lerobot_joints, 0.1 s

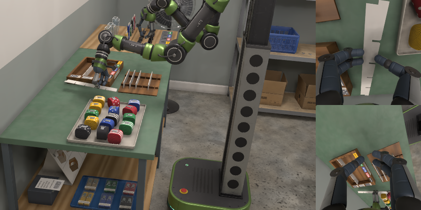R joints -16 0 134 -27 -92 -155, 477 -170 211, 13 -5 -99, -93 35 -14, 18, tips 0 -18 146, 12 17 147, -12 17 147. L joints -5 23 75 -40 -93 -99, 621 245 46, 0 0 -100, 17 99 0, 21, tips 0 21 129, 12 -17 130, -12 -17 131. Torso joints 702. Base. Camera 158 1987 845, 9 -89 -44, -99 -13 7
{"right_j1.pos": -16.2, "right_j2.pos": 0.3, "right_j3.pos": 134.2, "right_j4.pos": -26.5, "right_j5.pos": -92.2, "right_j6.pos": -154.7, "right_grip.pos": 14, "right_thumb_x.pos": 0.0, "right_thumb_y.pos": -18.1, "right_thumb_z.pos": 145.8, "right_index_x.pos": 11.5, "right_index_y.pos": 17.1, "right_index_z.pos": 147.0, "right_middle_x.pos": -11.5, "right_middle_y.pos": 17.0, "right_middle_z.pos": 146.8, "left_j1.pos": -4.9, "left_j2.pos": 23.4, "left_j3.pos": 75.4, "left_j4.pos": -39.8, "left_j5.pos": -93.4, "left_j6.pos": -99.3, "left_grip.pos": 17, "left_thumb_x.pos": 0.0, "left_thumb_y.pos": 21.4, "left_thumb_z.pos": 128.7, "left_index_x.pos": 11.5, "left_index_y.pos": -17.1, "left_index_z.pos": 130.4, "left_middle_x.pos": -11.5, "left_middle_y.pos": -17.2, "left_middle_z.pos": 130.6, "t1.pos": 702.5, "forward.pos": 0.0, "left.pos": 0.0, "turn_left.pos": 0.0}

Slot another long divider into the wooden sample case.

{"right_j1.pos": -16.2, "right_j2.pos": 0.3, "right_j3.pos": 134.2, "right_j4.pos": -26.5, "right_j5.pos": -92.2, "right_j6.pos": -154.7, "right_grip.pos": 14, "right_thumb_x.pos": 0.0, "right_thumb_y.pos": -17.4, "right_thumb_z.pos": 145.6, "right_index_x.pos": 11.5, "right_index_y.pos": 17.2, "right_index_z.pos": 146.9, "right_middle_x.pos": -11.5, "right_middle_y.pos": 17.1, "right_middle_z.pos": 146.8, "left_j1.pos": -5.5, "left_j2.pos": 23.4, "left_j3.pos": 80.4, "left_j4.pos": -41.4, "left_j5.pos": -97.5, "left_j6.pos": -102.2, "left_grip.pos": 5, "left_thumb_x.pos": 0.0, "left_thumb_y.pos": 18.4, "left_thumb_z.pos": 127.5, "left_index_x.pos": 11.5, "left_index_y.pos": -15.4, "left_index_z.pos": 129.8, "left_middle_x.pos": -11.5, "left_middle_y.pos": -15.2, "left_middle_z.pos": 130.0, "t1.pos": 702.5, "forward.pos": 0.0, "left.pos": 0.0, "turn_left.pos": 0.0}
